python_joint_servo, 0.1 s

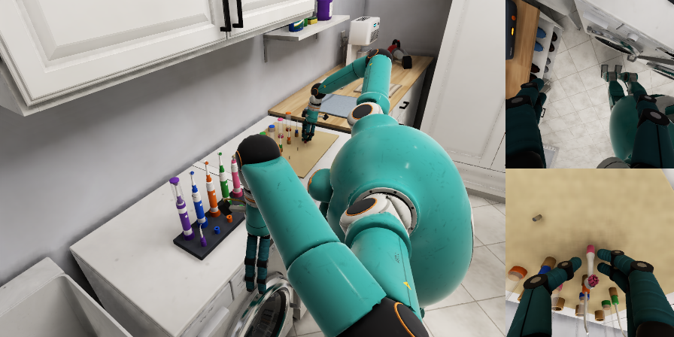R joints 78 123 -105 96 -53 44 39, 291 -635 44, 24 8 -97, -38 92 -2, 22, tips 0 -21 145, 12 19 146, -12 19 146. L joints 69 112 -20 136 -49 100 -34, 246 312 277, 0 1 -100, 0 -100 -1, 126, tips 0 75 145, 12 -74 147, -12 -74 147. Torso joints 465. Base. Camera 120 717 772, 27 -79 -55, -96 -27 -7
right.servo_j([1.353, 2.138, -1.829, 1.675, -0.933, 0.769, 0.680])
right.gripper.move(0.022)
right.move_thumb(0.000, -0.021, 0.145)
right.move_index(0.012, 0.019, 0.146)
right.move_middle(-0.012, 0.019, 0.146)
left.servo_j([1.210, 1.953, -0.343, 2.370, -0.864, 1.744, -0.597])
left.gripper.move(0.126)
left.move_thumb(0.000, 0.075, 0.145)
left.move_index(0.012, -0.074, 0.147)
left.move_middle(-0.012, -0.074, 0.147)
torso.move(0.465)
base.move(0.000, 0.000, 0.000)

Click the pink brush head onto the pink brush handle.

right.servo_j([1.353, 2.140, -1.828, 1.676, -0.934, 0.771, 0.681])
right.gripper.move(0.015)
right.move_thumb(0.000, -0.018, 0.146)
right.move_index(0.012, 0.014, 0.146)
right.move_middle(-0.012, 0.014, 0.146)
